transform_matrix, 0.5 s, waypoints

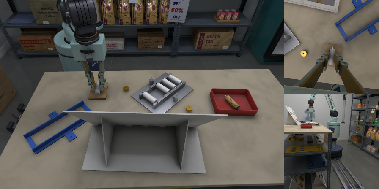R 466 -301 891, 0 0 -100, -82 -57 0, 23. Base. Camera 997 -743 1495, -38 59 -71, 84 55 1
matrix: 0.571 -0.821 -0.003 0.466 -0.821 -0.571 -0.002 -0.301 0.000 0.004 -1.000 0.891; gripper: 0.023
base: 0.000 0.000 0.000

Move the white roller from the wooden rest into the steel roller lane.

matrix: 0.574 -0.819 -0.001 0.469 -0.819 -0.574 -0.005 -0.299 0.003 0.004 -1.000 0.920; gripper: 0.018
base: 0.000 0.000 -0.001
